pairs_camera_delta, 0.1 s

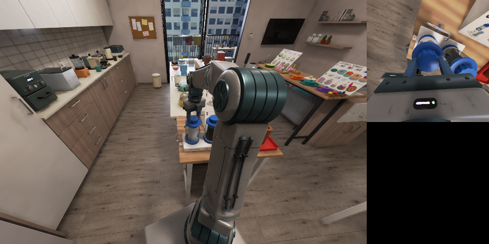R 56 -16 682, 0 78 63, 84 -34 42, 53. Base. Camera 622, 0 -78 -63

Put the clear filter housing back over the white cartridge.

position x=-2 y=+3 z=+0 rotation rx=+0.0 ry=+0.7 rz=-0.1 grip=-10 | base forward=+0 left=+0 turn_left=+0.0
